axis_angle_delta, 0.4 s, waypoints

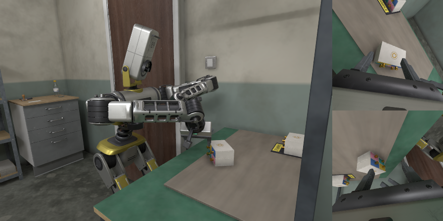R 459 -37 135, -27 58 -77, -91 -41 0, 76. L 422 120 140, 66 30 -69, 64 -70 31, 77. Base. Camera 844 -687 434, -63 75 -21, 77 64 -3

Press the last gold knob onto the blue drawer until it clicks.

right position: 0.0 0.0 0.0; rotation: -0.96 -0.29 -0.02 0.8
left position: -0.1 0.0 0.1; rotation: 0.29 -0.83 0.47 0.5
base: 0.0 0.0 0.0
